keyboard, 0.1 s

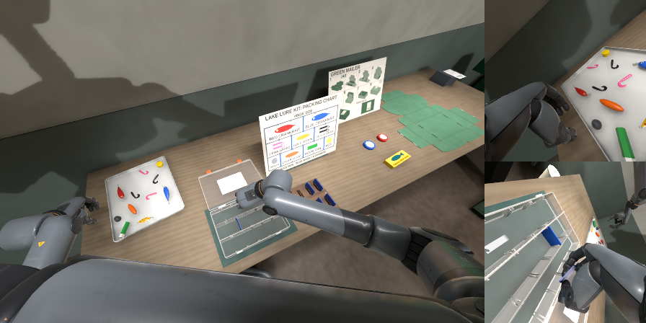R 20 668 292, -1 90 44, -92 16 -35, 0, tips 17 34 108, 25 54 108, 6 45 63, -14 43 56. L -544 631 218, -2 100 4, 40 4 -91, 34, tips 17 -21 123, 26 -72 124, 6 -72 124, -13 -40 66. Base. Head 6 54. Camera 729, 0 81 58, 100 0 0

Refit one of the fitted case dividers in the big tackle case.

R> d1 r7 s1
